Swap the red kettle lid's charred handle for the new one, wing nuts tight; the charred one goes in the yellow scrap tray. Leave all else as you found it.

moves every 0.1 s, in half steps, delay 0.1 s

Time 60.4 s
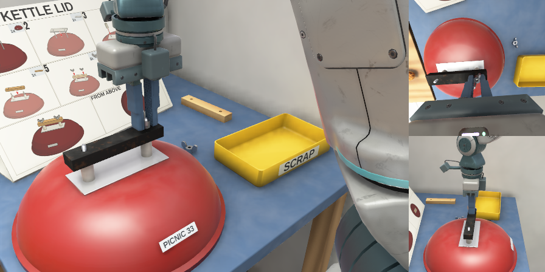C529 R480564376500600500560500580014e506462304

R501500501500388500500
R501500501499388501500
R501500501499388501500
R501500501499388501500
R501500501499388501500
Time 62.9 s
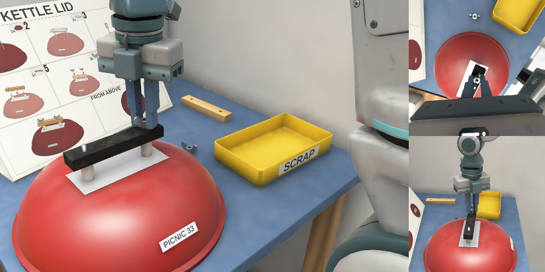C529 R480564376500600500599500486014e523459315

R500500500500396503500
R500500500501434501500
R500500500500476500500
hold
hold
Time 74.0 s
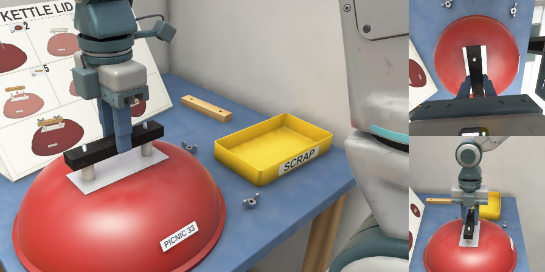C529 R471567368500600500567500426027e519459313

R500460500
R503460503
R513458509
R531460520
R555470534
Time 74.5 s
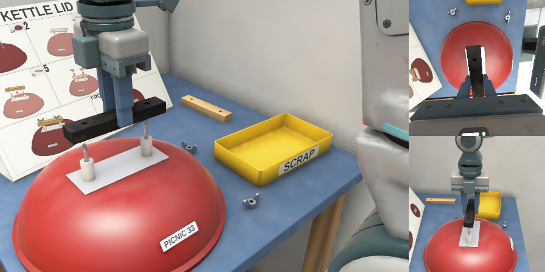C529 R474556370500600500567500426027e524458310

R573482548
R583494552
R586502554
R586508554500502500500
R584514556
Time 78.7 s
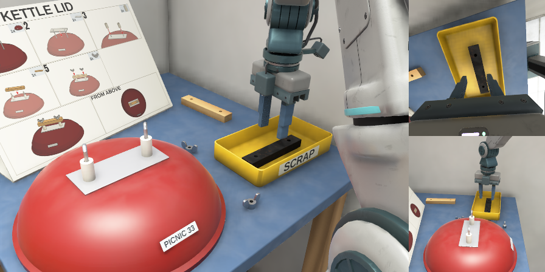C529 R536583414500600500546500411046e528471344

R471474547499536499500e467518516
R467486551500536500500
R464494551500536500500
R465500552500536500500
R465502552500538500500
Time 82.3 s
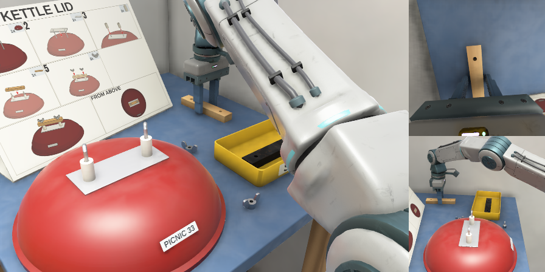C529 R505598462500600500431500428041e509519376

hold
R500500500500500500460
hold
hold
hold
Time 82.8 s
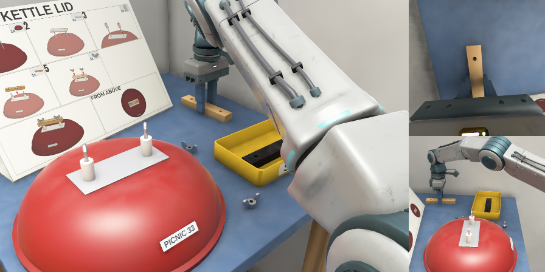C529 R505598462500600500431500428027e509519376

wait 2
R500472500500492500500
R499444499500482500500
R498420496500474500500
R495410493500468500500
R488410478500464500500
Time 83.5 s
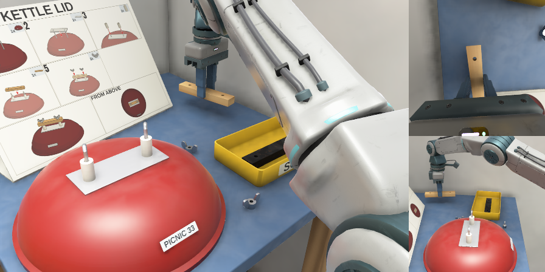C529 R504582461500600500445500416027e511512374

R480418460500464500500
R469432442500464500500
R463448431500464500500
R458464421499464501500e473428432
R455472416497464500500
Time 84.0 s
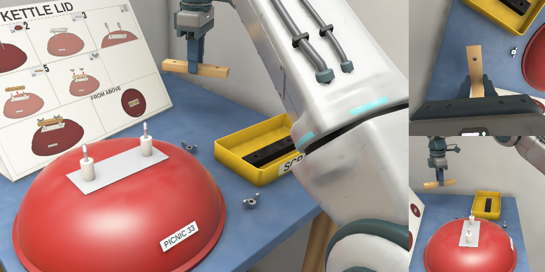C529 R496566445499600500476500403027e506492359

R455476416499464499500
R457478417500464500500
R458478415500464500500
R455478416500464500500
R455478416500464500500
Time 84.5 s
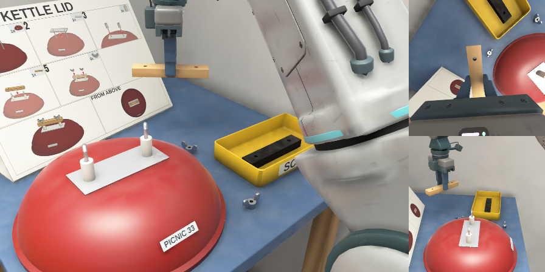C529 R484560423500600500510500401027e504476341

R455482416499464499500
R457486414499464499500
R454488414499464501500
R455490416499464501500
R457494414500464500500
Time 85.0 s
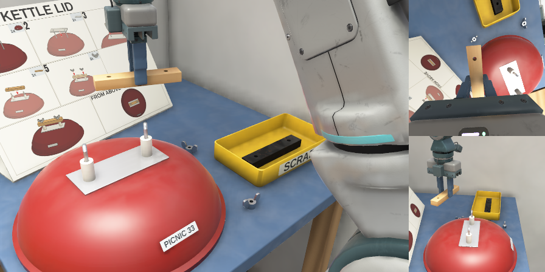C529 R471556400500600500543500410027e508467326

R457498417500466500500
R458498418499468499500e505484459
R466498433499472499500e503490467
R475500450500478500500e505492477
R486500474499488501500
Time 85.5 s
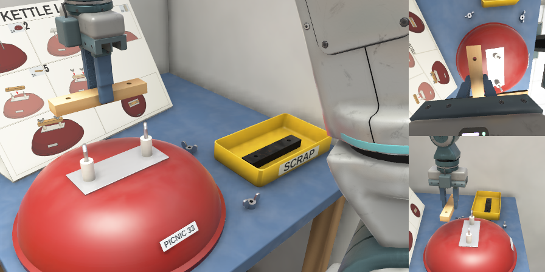C529 R461556381500600500566500425027e510463316

hold
hold
hold
hold
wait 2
R515500484
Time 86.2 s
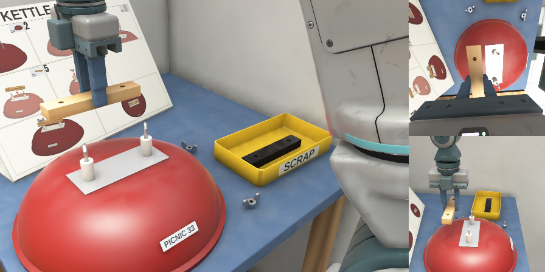C529 R461556380500600500567500426027e510463316

R528500466
R539498454
R542502452
R532514462
R520522475
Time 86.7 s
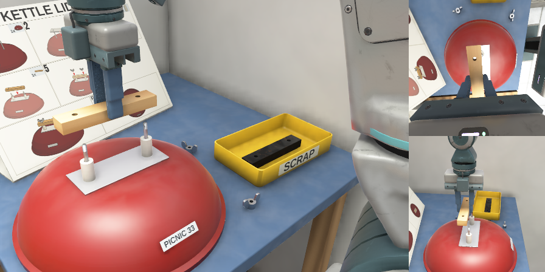C529 R470557369500600500567500426027e519458309

R508522488
R503518497
R500516500
R500514500
hold
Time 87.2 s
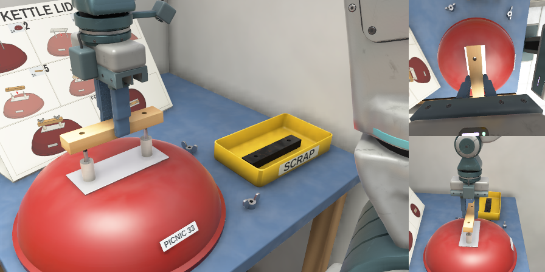C529 R470563368500600499567500426027e518459309

R500502500
hold
hold
R500510500
R500520500
R500526500
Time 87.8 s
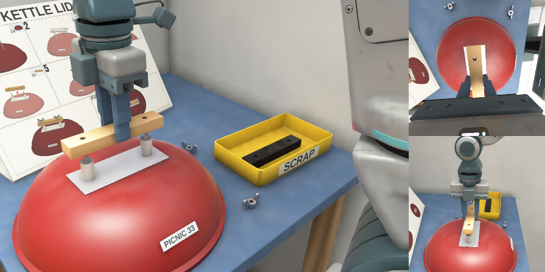C529 R470565368500600500567500426027e517459310

R501524499
R501514499
hold
hold
R500502500500500500519
hold
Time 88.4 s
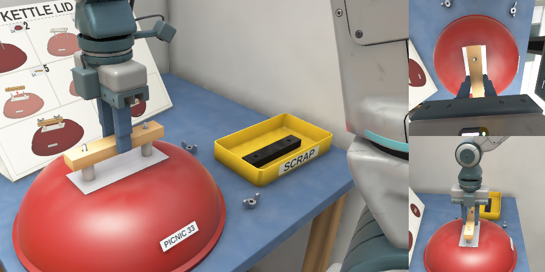C529 R471568367500600500567500426027e516460311

hold
hold
hold
hold
R504472501500502500500
R513444504500506500500
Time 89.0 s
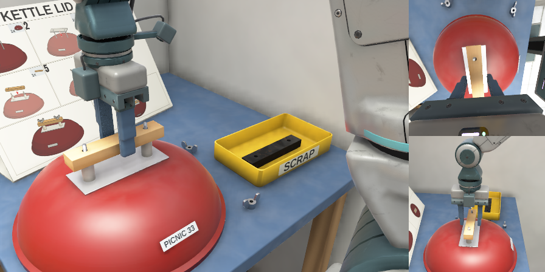C529 R471567368500600500567500426046e517459310

R538434503500510500500
R565442506500512500500
R588464508500514500500
R599492507500514500500
R598518509499514499500
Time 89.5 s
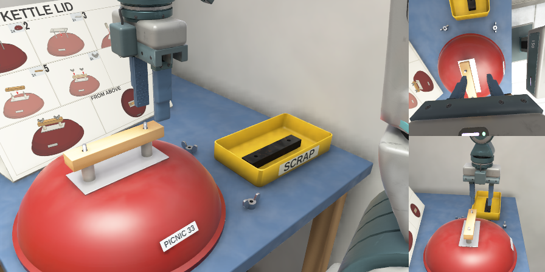C529 R489555369499600500558500419046e531455303

R597536507499514499500
R591550508500514500500
R584560506500514500500
R575570507501514499500
R568580506501514499500
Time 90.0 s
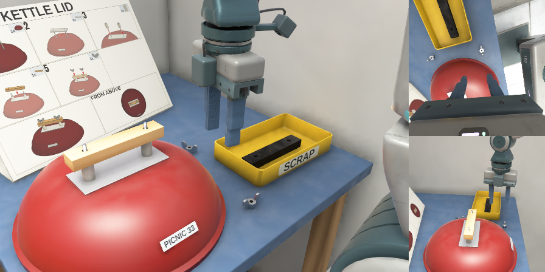C529 R513569371500600500547500412046e533456305

R557584503500512500500
R543584501500512500500
R526574502501510499500
R513556501501508499500
R506530500e477512525
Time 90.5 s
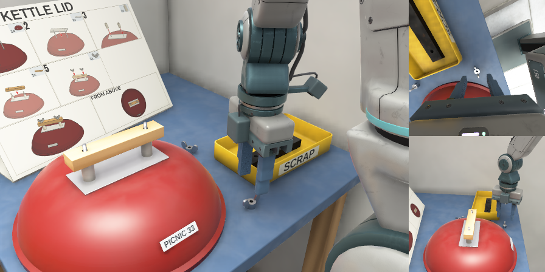C529 R523590372500600500538500407046e525460320

R503510500500502500500e488504508
R499500499
hold
hold
R501500501
R500500500
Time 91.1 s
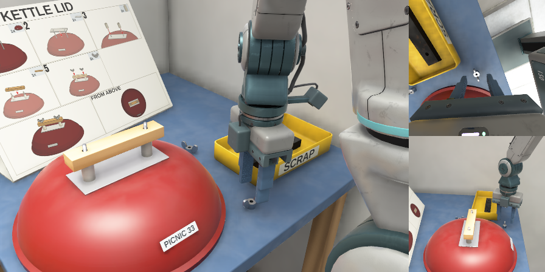C529 R523591371500600500537500407046e523460321

hold
hold
hold
R499516501
R499532501500502500500
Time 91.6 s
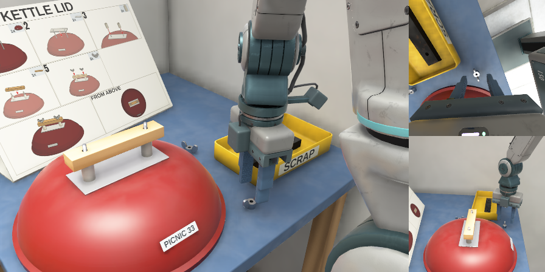C529 R523591371500600500537500407046e523461322

R500536500
R499530499
R500518497
R500508500
hold
